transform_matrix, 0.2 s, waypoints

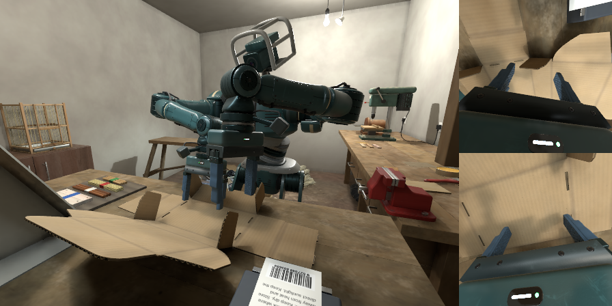R 512 -20 34, 24 -1 -97, -2 -100 1, 107. L 620 133 129, 14 0 -99, 93 -35 13, 80. Base. Camera 971 302 298, -87 -44 -23, -45 89 -1
right matrix: 0.970 -0.024 0.242 0.512 -0.022 -1.000 -0.014 -0.020 0.242 0.008 -0.970 0.034; gripper: 0.107
left matrix: 0.342 0.929 0.142 0.620 0.938 -0.345 0.003 0.133 0.052 0.132 -0.990 0.129; gripper: 0.080
base: 0.000 0.000 0.000

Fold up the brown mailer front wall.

right matrix: 0.970 -0.025 0.242 0.513 -0.022 -1.000 -0.014 -0.017 0.242 0.008 -0.970 0.033; gripper: 0.110
left matrix: 0.183 0.975 0.127 0.621 0.983 -0.184 0.003 0.129 0.027 0.125 -0.992 0.124; gripper: 0.084
